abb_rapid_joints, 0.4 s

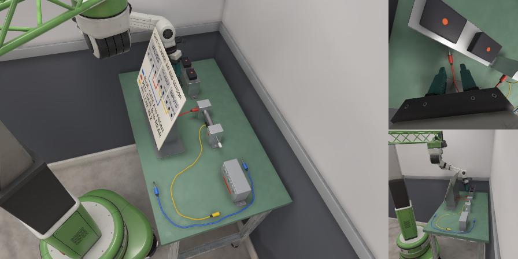R joints -69 72 112 101 -79 -63 144, 720 39 106, 2 -24 -97, 2 -97 24, 34. Torso joints 599. Base. Camera -103 -563 1051, 51 28 -81, 57 -82 8
MoveAbsJ [-68.6,72.2,112.2,100.6,-78.8,-63.4,143.7], vmax, fine, tool0;
g_MoveTo 34.4;
Set_torso [598.7];
Set_base [0.0,0.0,0.0];

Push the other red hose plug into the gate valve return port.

MoveAbsJ [-68.1,69.0,114.1,95.7,-79.4,-62.2,149.7], vmax, fine, tool0;
g_MoveTo 27.5;
